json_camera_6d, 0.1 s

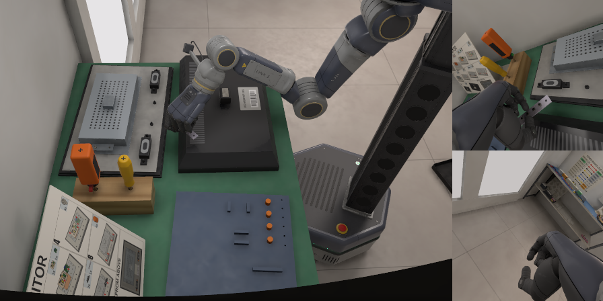R 243 -856 1760, -4 61 79, -42 -73 54, 4, tips 18 33 106, 18 61 108, 7 43 74, -10 40 66, -22 39 60. L -114 -60 1082, -4 61 79, 78 -48 41, 4, tips 18 -32 107, 18 -59 109, 6 -44 64, -10 -41 58, -22 -41 52. Base. Camera 935, 4 -61 -79
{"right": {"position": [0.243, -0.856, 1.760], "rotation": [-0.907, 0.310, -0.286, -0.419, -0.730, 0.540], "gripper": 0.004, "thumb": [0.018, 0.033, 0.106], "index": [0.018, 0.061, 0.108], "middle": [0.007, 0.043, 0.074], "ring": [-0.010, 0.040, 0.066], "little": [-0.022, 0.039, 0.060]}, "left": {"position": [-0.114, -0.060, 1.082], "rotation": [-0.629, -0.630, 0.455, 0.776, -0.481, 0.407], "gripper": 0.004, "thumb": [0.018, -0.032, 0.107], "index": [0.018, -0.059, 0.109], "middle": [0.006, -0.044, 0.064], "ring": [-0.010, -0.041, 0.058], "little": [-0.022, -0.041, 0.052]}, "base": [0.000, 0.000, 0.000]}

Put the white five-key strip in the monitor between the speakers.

{"right": {"position": [0.243, -0.856, 1.760], "rotation": [-0.907, 0.309, -0.286, -0.420, -0.729, 0.541], "gripper": 0.004, "thumb": [0.018, 0.033, 0.106], "index": [0.018, 0.061, 0.108], "middle": [0.007, 0.043, 0.074], "ring": [-0.010, 0.040, 0.066], "little": [-0.022, 0.039, 0.060]}, "left": {"position": [-0.145, -0.091, 1.106], "rotation": [-0.497, -0.699, 0.514, 0.867, -0.371, 0.333], "gripper": 0.000, "thumb": [0.017, -0.036, 0.105], "index": [0.019, -0.054, 0.106], "middle": [0.006, -0.044, 0.064], "ring": [-0.010, -0.041, 0.058], "little": [-0.021, -0.041, 0.052]}, "base": [0.000, 0.000, 0.000]}
